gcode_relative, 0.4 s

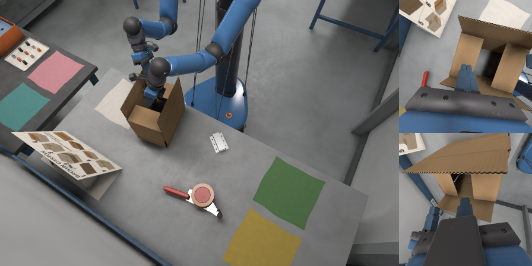R 542 -71 317, 33 40 -85, -89 -16 -42, 0. L 657 17 326, 25 -30 -92, -94 -30 -16, 0. Base. Camera 1016 551 1239, -34 -27 -90, -53 85 -5

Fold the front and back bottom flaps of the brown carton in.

T1 G91 G1 X45.9 Y-38.8 Z13.9 A10.3 B5.1 C-0.4 S0.0
T2 G91 G1 X-45.0 Y39.0 Z6.9 A-10.8 B-3.9 C1.4 S5.0
